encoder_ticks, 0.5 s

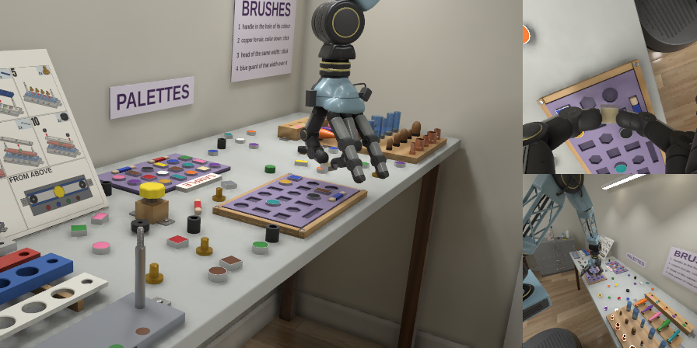R joints 28 33 34 124 -29 34 -110, 573 14 59, -5 4 -100, -72 69 6, 16, tips 0 -22 158, 30 116 164, 0 18 160, -30 116 165. Torso joints 450. Camera 489 1177 375, 18 -94 -29, -98 -21 6
2372,2422,2440,3462,1718,2433,802,16,0,-22,158,30,116,164,0,18,160,-30,116,165,450

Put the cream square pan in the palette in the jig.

2280,2514,2473,3309,1677,2534,727,13,0,-20,157,30,116,164,0,17,159,-30,116,164,450
